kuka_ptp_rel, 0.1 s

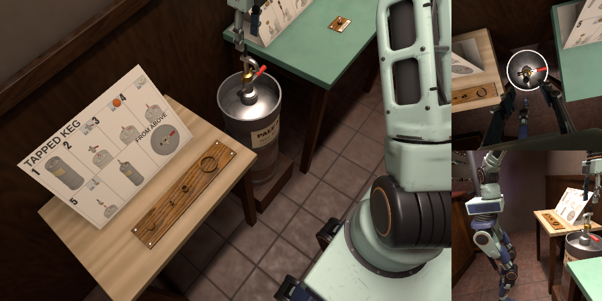R joints 49 48 40 72 -29 66 166, 589 -271 284, 8 0 -100, 7 -100 0, 60. Torso joints 413. Base. Camera 103 259 894, 41 -30 -86, -74 -66 -12

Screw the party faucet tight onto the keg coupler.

PTP_REL {A1 4.00, A2 -3.73, A3 0.97, A4 6.58, A5 2.84, A6 -6.75, A7 -2.25}
